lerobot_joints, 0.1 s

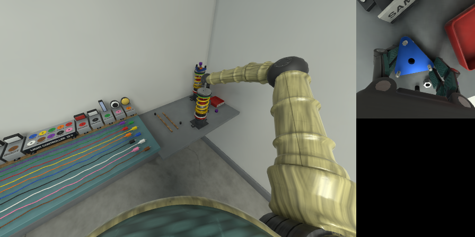R joints 111 35 40 70 122 63 46, 917 -384 740, 1 -1 -100, -44 -90 1, 83. Torso joints 487. Base. Camera 134 -17 1342, 73 -14 -67, -19 -98 0
{"j1.pos": 111.4, "j2.pos": 34.6, "j3.pos": 39.5, "j4.pos": 69.9, "j5.pos": 122.0, "j6.pos": 63.3, "j7.pos": 46.0, "grip.pos": 74, "t1.pos": 487.1, "forward.pos": 0.0, "left.pos": 0.0, "turn_left.pos": 0.0}

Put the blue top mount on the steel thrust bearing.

{"j1.pos": 114.4, "j2.pos": 34.9, "j3.pos": 39.9, "j4.pos": 70.2, "j5.pos": 122.7, "j6.pos": 66.2, "j7.pos": 44.8, "grip.pos": 63, "t1.pos": 487.1, "forward.pos": 0.0, "left.pos": 0.0, "turn_left.pos": 0.0}
